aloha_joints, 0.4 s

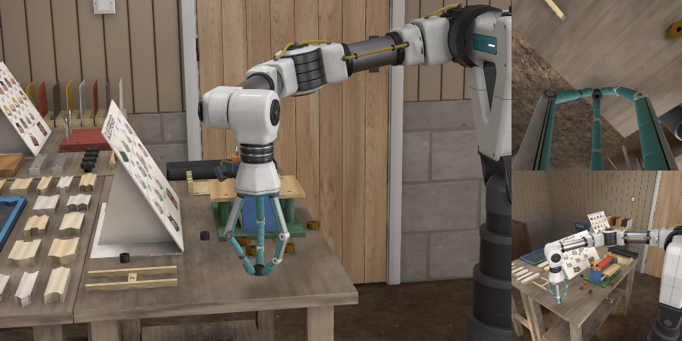R joints 84 -1 -89 60 -99 86 44, 560 168 42, 1 0 -100, -96 -30 -1, 14, tips 0 -14 198, 12 7 199, -11 6 199. Torso joints 331. Base. Camera 753 1628 588, -13 -96 -24, -99 14 -2
[1.469, -0.024, -1.559, 1.046, -1.720, 1.502, 0.773, 0.08, 0.000, -0.014, 0.198, 0.012, 0.007, 0.199, -0.011, 0.006, 0.199, 0.331, 0.000, 0.000, 0.000]

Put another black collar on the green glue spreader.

[1.542, 0.211, -1.526, 1.356, -1.662, 1.575, 0.618, 0.00, 0.000, -0.007, 0.196, 0.001, 0.001, 0.194, 0.000, 0.000, 0.194, 0.331, 0.000, 0.000, 0.000]
